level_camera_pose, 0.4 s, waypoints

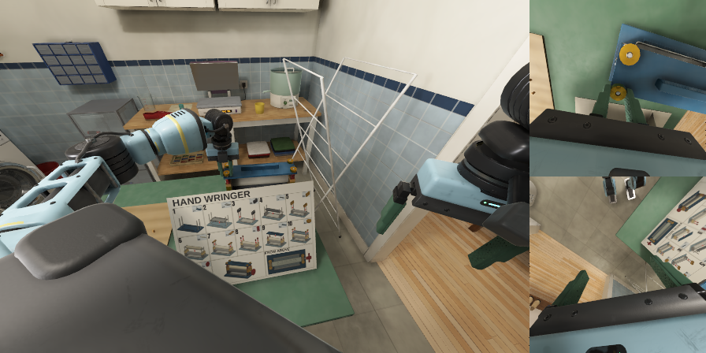R 246 245 142, 0 100 0, -89 0 45, 110. L -152 439 549, -2 100 -2, 99 2 14, 25. Base. Head 27 40. Camera 1438, 0 64 77, 100 0 0
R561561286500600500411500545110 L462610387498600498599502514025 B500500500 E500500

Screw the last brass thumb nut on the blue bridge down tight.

R562561286500600500411500546110 L462610388498600499575501434017
